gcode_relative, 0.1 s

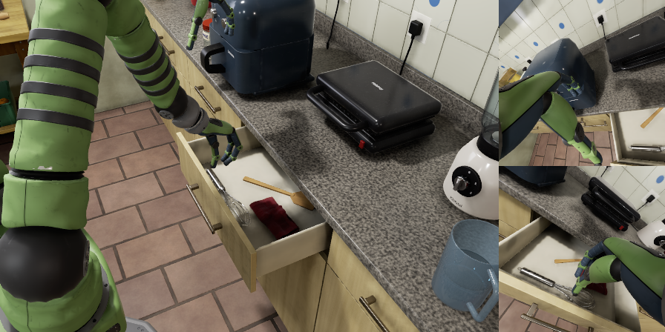R 572 -25 160, 1 -1 -100, 94 -33 1, 18, tips 15 25 147, 23 57 144, 6 58 143. L 699 132 418, 0 0 -100, -100 0 0, 118, tips 15 27 141, 23 -110 144, 6 -110 144. Camera -8 -707 893, 55 54 -64, 70 -71 0

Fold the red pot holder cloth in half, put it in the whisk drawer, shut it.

T1 G91 G1 X-3.3 Y23.4 Z1.6 A0.0 B0.0 C0.0 S18.6
